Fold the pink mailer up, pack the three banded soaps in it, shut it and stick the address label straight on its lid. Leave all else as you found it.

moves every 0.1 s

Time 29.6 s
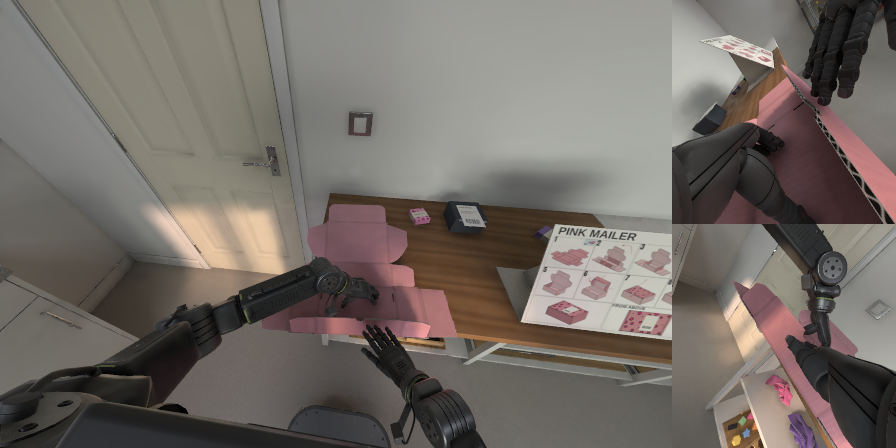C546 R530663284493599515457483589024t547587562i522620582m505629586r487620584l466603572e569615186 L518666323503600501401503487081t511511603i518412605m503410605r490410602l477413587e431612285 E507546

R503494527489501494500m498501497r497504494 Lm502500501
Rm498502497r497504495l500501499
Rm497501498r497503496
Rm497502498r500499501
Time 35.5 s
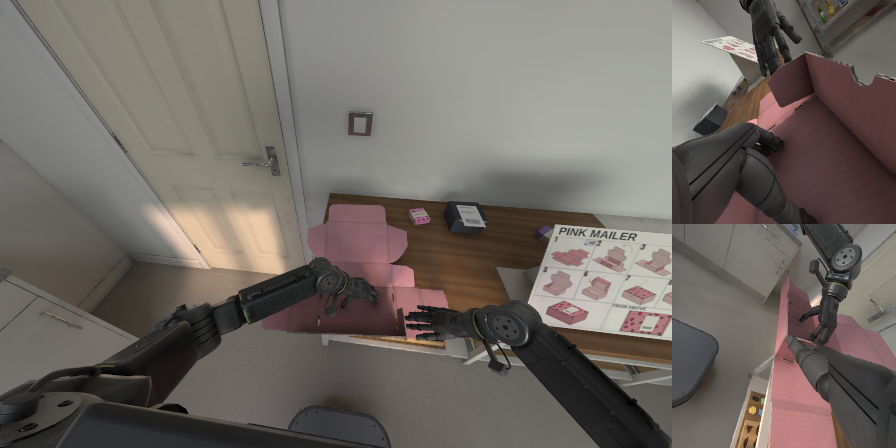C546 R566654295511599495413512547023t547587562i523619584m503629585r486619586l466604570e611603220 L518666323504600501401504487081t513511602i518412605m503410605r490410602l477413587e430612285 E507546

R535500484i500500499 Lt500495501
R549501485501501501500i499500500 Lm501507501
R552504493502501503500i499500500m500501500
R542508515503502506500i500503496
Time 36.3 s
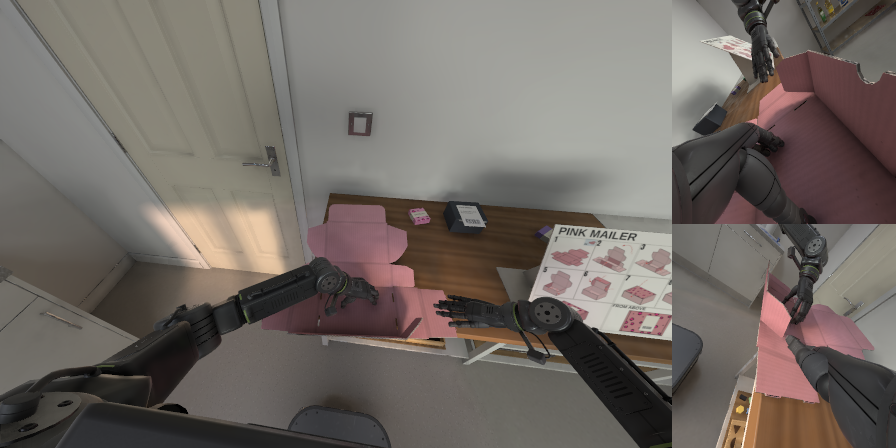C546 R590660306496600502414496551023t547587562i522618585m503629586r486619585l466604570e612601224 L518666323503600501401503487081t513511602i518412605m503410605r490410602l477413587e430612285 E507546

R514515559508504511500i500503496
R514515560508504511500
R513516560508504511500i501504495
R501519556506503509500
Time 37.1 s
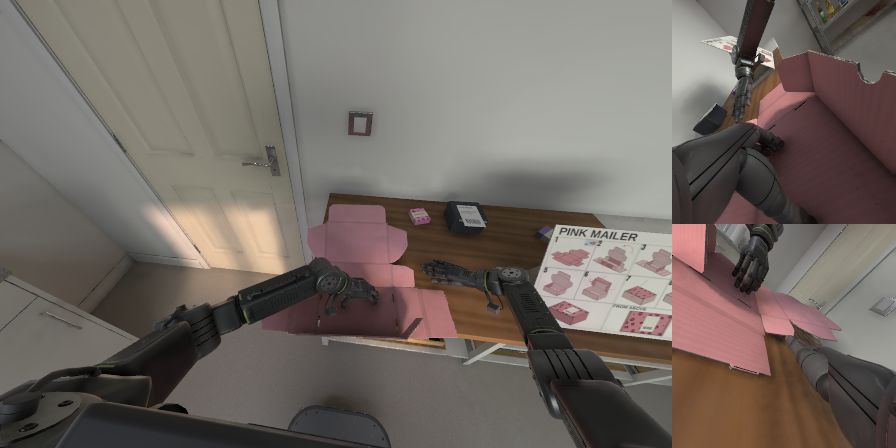C546 R588674343476596515421472554023t547587562i522618585m503629586r486619585l466604570e592606265 L518666323504600501401504487081t513511602i518412605m503410605r490410602l477413587e430612284 E507546

R466502501
R476487489500499498500
R483473483499498497500 Lt499496500
R483466481497498496500i500503496
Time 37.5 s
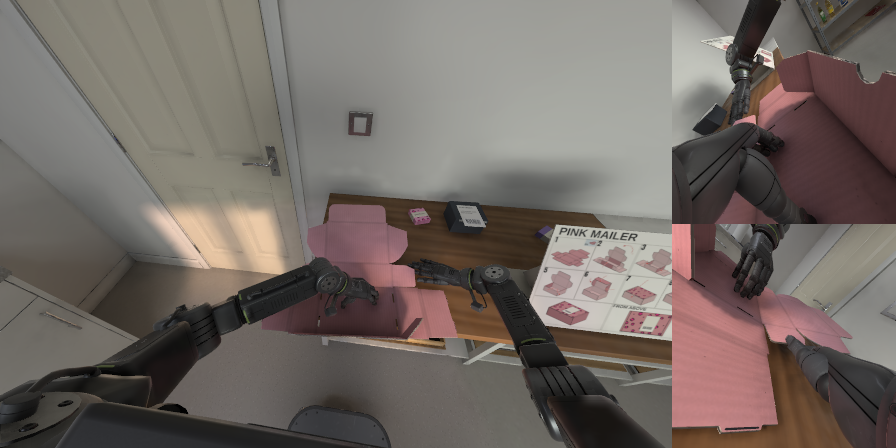C546 R579671341479597514419475554023t547587562i522618585m503629586r486619585l466604570e592611257 L518666323504600501401504487081t513511602i518412605m503410605r490410602l477413587e430612285 E507546

R477465482497497496500 Lt499495501m501506501
R469470487496497495500i501504495
R462477492496497495500i502504494
R458488499496497495500
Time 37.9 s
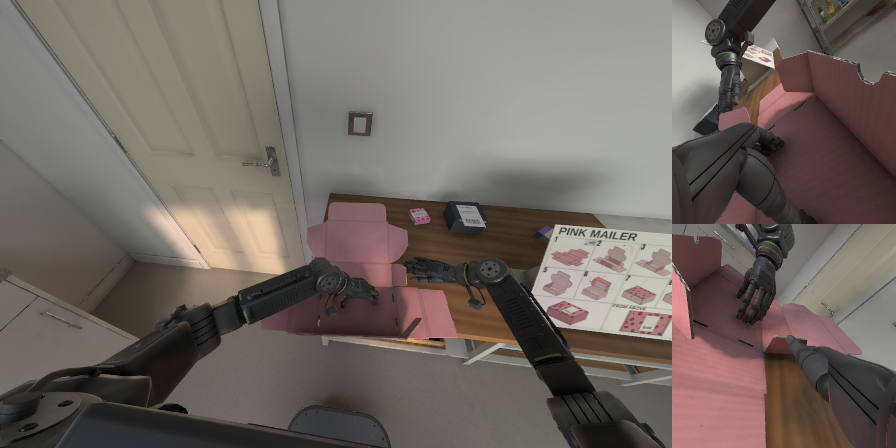C546 R569660336486599509417483552024t547587562i521619584m503629586r486619585l466604570e597611249 L518666323504600501401504486081t513511602i518412605m503411605r490410602l477413587e430612285 E507546

R456497504496496495500i503503494 Lt500494501m502506501
R467501505497497496500i501500498m501498502
R482501503
Ri499500500m502499500
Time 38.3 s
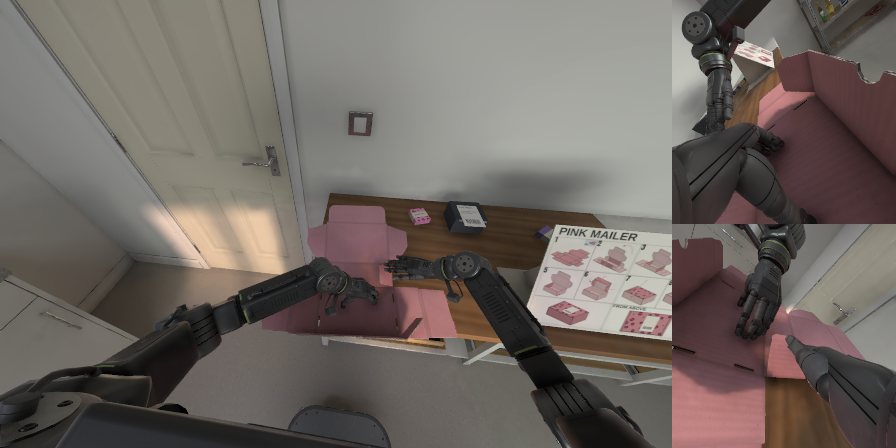C546 R558659337490599505414489550023t547587562i523619584m503627588r486619585l466604570e594612253 L518666323503600500401503486081t513511602i518412605m504410605r490410602l477413587e431612285 E507546

Ri499499500m502501498
Ri500503497m501503496
hold
Lm501507502
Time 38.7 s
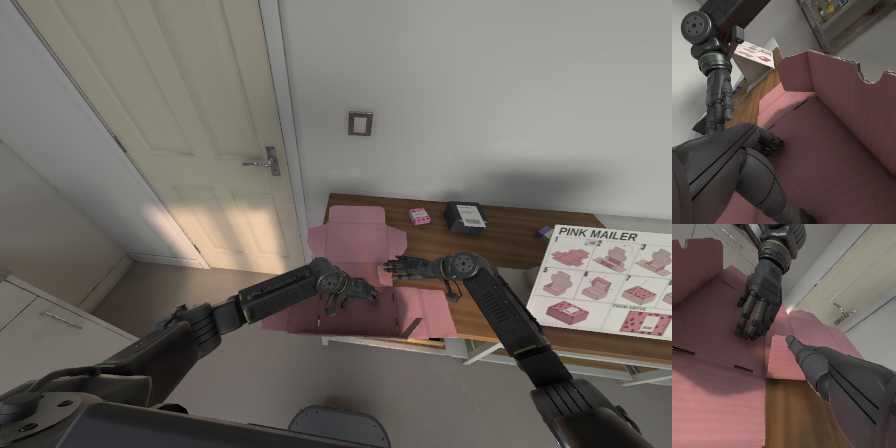C546 R557659337490599505414489550023t547587562i522618585m504628586r486619585l466604570e593612253 L518666323503600501401503486081t513510602i518412605m504410605r490410602l477413587e430612285 E507546

R500501501i500500499r500499500
Ri500500499r500502497
R500501501i500500499
R500501500i500502497
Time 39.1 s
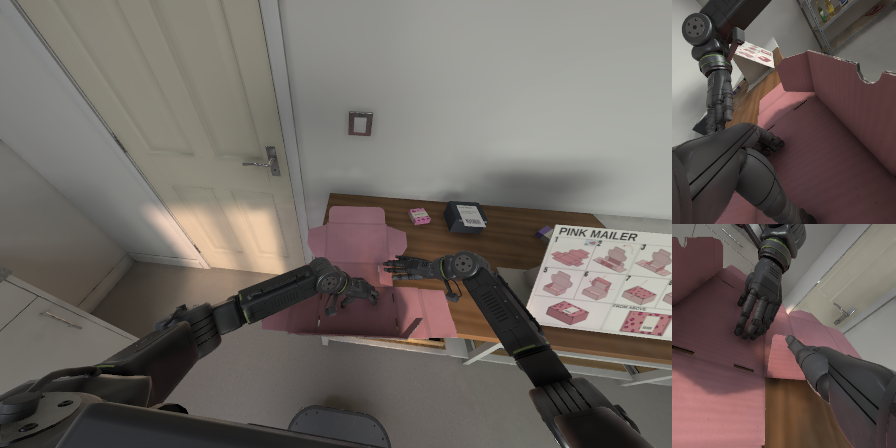C546 R558660338490599505414489550023t547587562i522618585m504629585r486618586l466604570e593612253 L518666323503600501401503487081t513510602i518412605m503410605r490410602l477413587e431612285 E507546

hold
hold
Rm500500501
hold
hold
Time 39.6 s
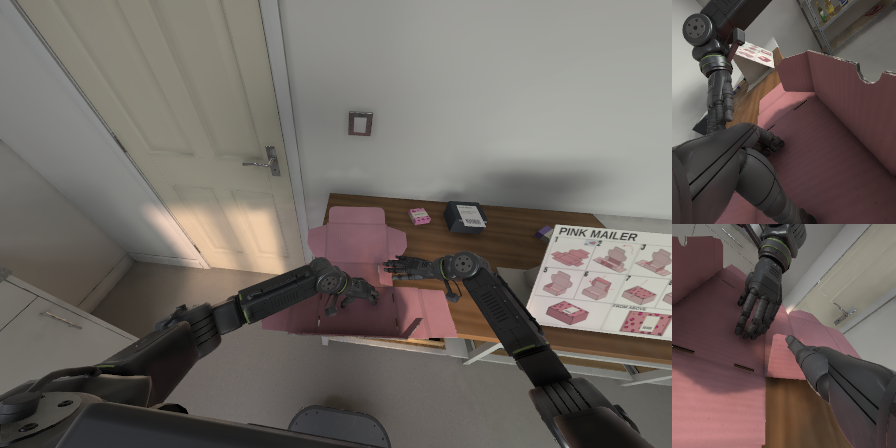C546 R558660338490599505414489550024t547587562i522618585m504630585r486619586l466604570e593612253 L518666323503600501401503487081t513510602i518412605m503410605r490410602l477413587e430612285 E507546

Rm500500499
Rm500500499
Rm500501499
Rm500499501 Lm501508502
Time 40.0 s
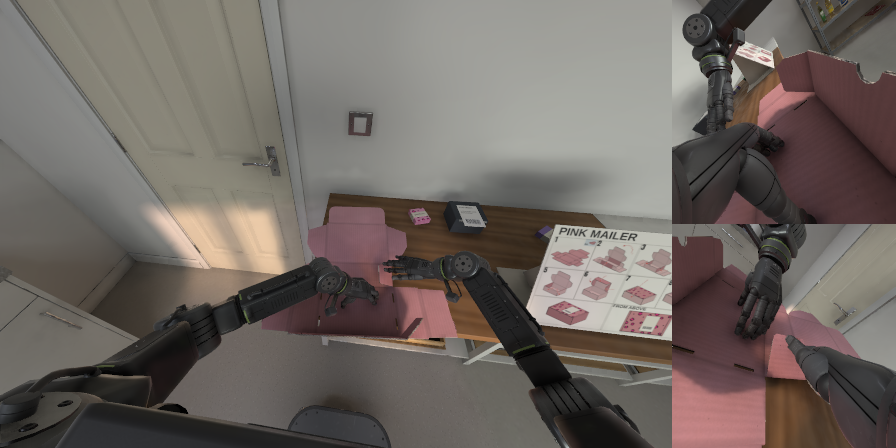C546 R558660338490599505414489550024t547587562i522618585m504630584r486619585l466604570e593612253 L518666323503600501401503487081t513510602i518412605m503410605r490410602l477413587e431612285 E507546

R506499499501500501500
R527496496502502503500m500499500
R548496493503503505500m500499501
R562498491504503506500
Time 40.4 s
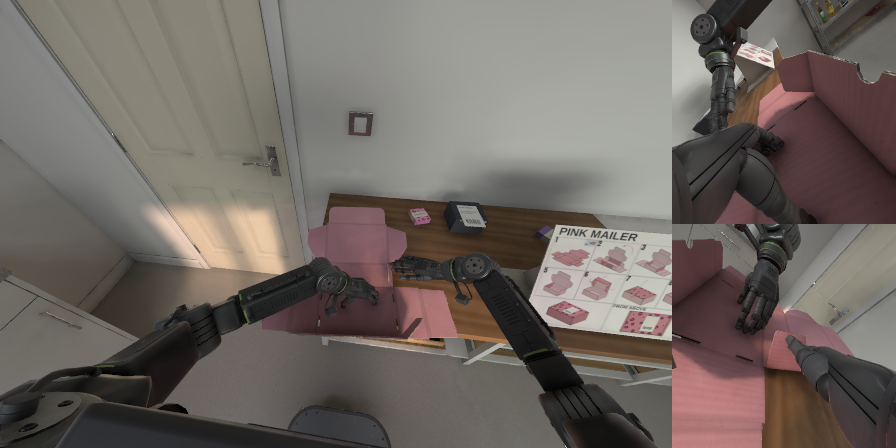C546 R565659337487599507415485551023t547587562i522618585m504629585r486619585l466604570e597611251 L519666323503600500401503487081t513510602i518412605m503410605r490410602l477413587e431612285 E507546

R561501485503503505500
R548507470501505502500m500501500
R534512455500507500500
R523515445499508498500 Lm501508501
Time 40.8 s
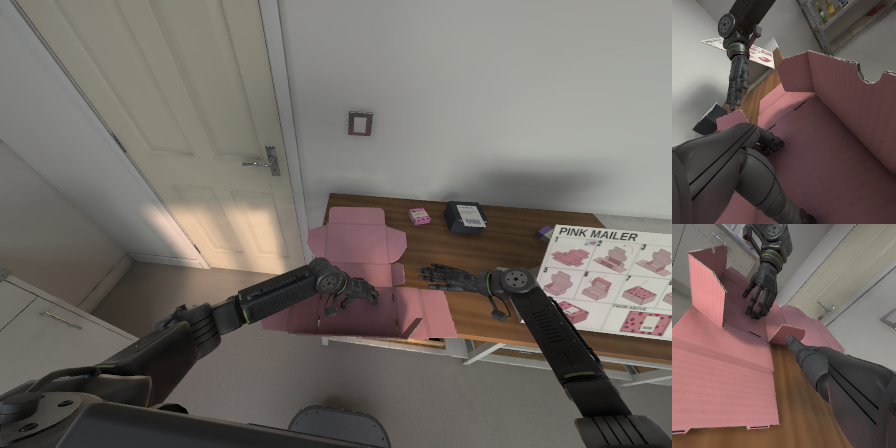C546 R583661327484598511419480556024t547587562i522618585m504629585r486619585l466604570e603609240 L518666323503600500401504487081t513510602i518412605m503410605r490410602l477413587e430612285 E507546

R518516440498508498500 Lt499495501
R515516439498509498500
R513517439498509498500
R510518439499509498500 Lt500495501
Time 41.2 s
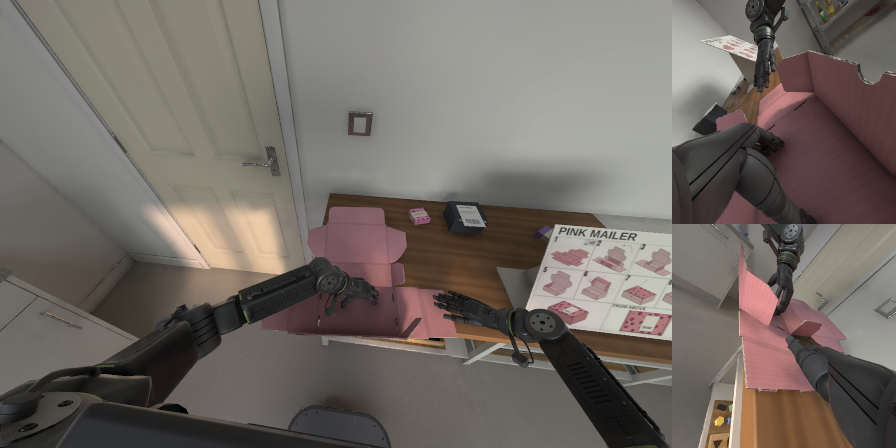C546 R590667306487599511426483565023t547587562i522618585m504629586r486619585l466604570e607606218 L518666323503600500401503487081t513511602i518412605m503411605r490410602l477413587e430612285 E507546

R502519439500508500500
R489520441503508503500
R477522446506508506500
R469526454509508509500 Lm502507502
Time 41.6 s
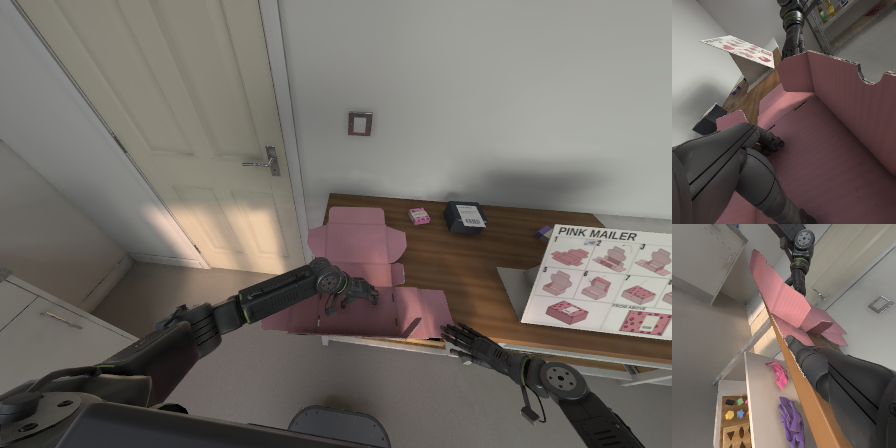C546 R587674286486598516433479571023t547587562i522618585m504629586r486619585l466604570e602604198 L518666323503600500401503487081t513511602i518412605m503411605r490410602l477413587e430612285 E507546

R465530467511508510500
R462534486513508511500
R464532505513506511500r500499500
R476517521r499502497
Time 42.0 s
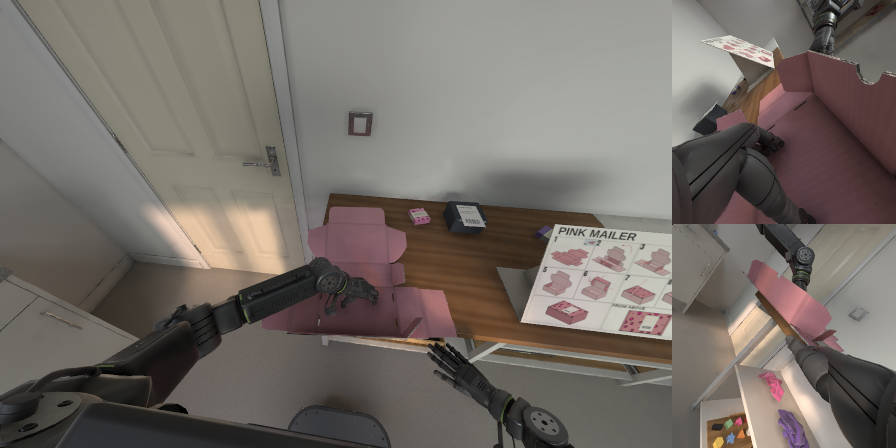C546 R575685279475591532444459572023t547587562i522618585m504629586r486619586l466604570e583614192 L518666323503600501401503486081t513510602i518412605m503410605r490410602l477413587e431612285 E507546

R490499527503500502500
R501479522496497497500e526492508
R505468514491496493500
R505463511487495490500m500497503r500503496
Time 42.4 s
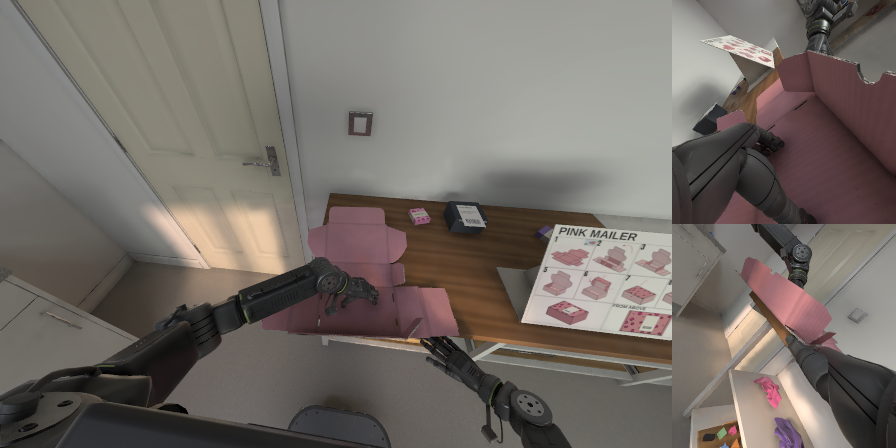C546 R573681286476592530442462572023t547587562i522618585m504628587r489617588l466604570e588613195 L518666323503600501401503486081t513510602i518412605m503410605r490410602l477413587e431612285 E507546

R503463513485496488500r497505493
R501465516484496486500m499502496r496505493 Lm502507501
R498467517484495486500m499505494r499503496
R496467518485495486500i500499500m499505494
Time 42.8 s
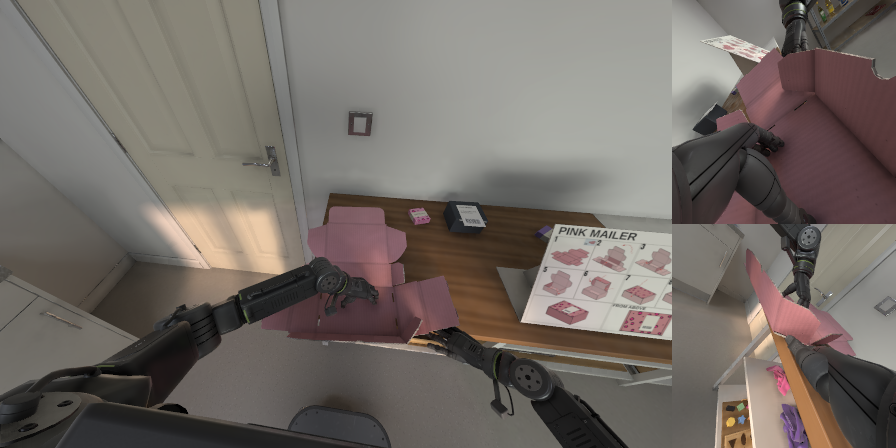C546 R574669291491599511433486573022t547587562i522618584m503627587r485620585l466604570e605603202 L518666323503600501401503486081t513510602i518412605m503411605r490410602l477413587e430612285 E507546

R491468518488494489500i501502497r500499500
R481472518495490495500i501503496m500502497r500502497 Lt500495501
R470480517501487502500i501505494e498509523
R461490513505486506500i501505493m500501499e490515518
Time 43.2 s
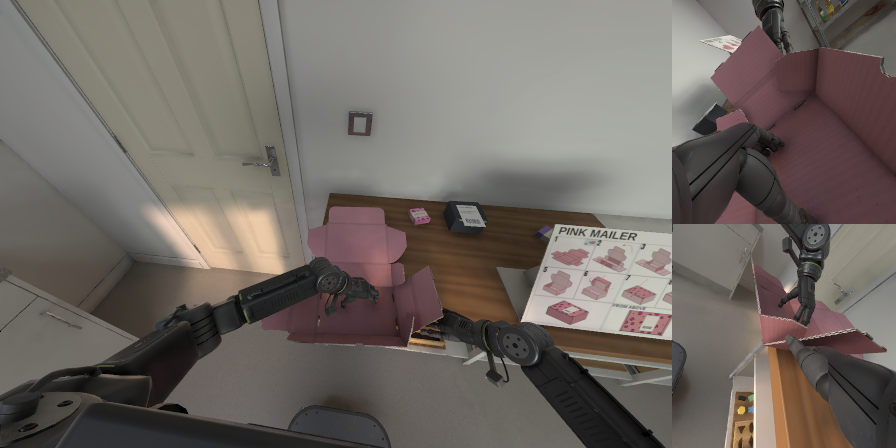C546 R569659297499600501425498566023t547587562i522616587m503630584r486619586l466604570e608604213 L518666323503600501401503486081t513511602i518412605m504411605r490410602l477413587e430612285 E507546

R461498509505488506500i501506492m500500501e486517514
R473501505i502506492m501500501 Lt500495501
Ri503506491
R494500500i504506491
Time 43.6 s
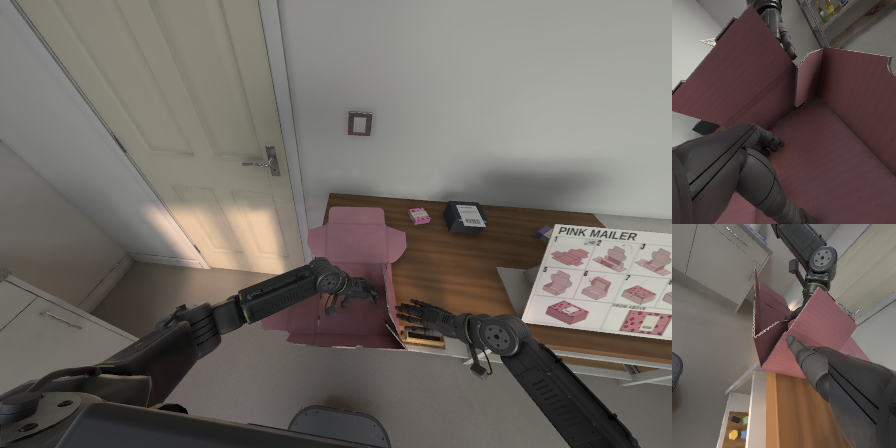C546 R559659299494600505419492558023t547587562i520618585m502629586r486619585l466604570e605608216 L518666323503600501401503486081t513511602i518412605m504411605r490410602l477413587e430612285 E507546

R497500500500499501500i504505491m502501498 Lm501506502
Rm502501498
Ri504503493m501500500
Ri504502495
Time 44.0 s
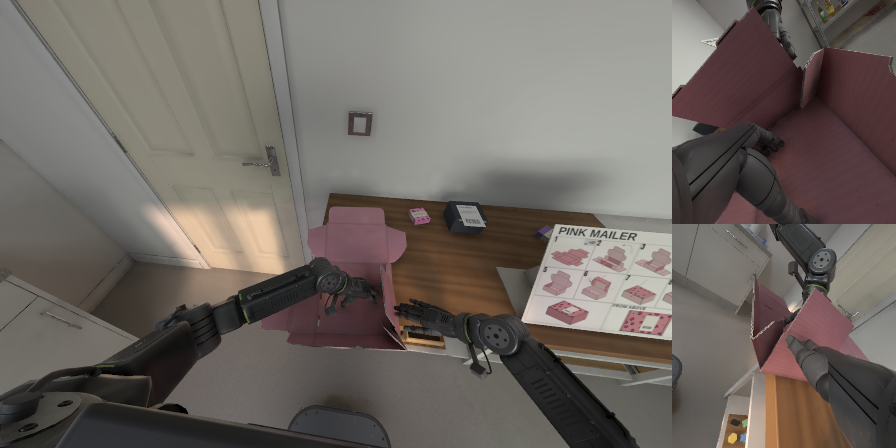C546 R559659300492600505419491557024t547587562i522620579m504629585r485619585l466604570e605608217 L518666323503600501401504487081t513511602i518412605m504411605r490410602l477413587e430612285 E507546

Ri504502496 Lm501505502
hold
Ri503502498
Ri503502499 Lm501505501
